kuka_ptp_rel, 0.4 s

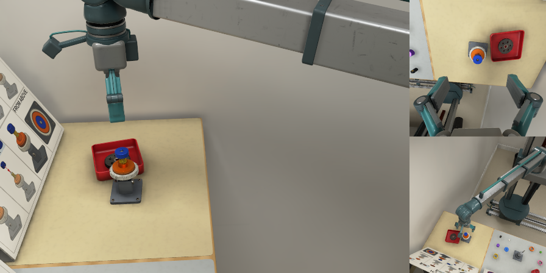R joints 24 97 214 214 0 -97 148, 856 -359 197, 0 0 -100, 14 -99 0, 96. Torso joints 649. Camera 733 430 634, -4 -84 -54, -100 5 -1

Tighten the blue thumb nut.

PTP_REL {A1 0.00, A2 0.20, A3 0.2, A4 0.3, A5 0.00, A6 -0.20, A7 0.00}
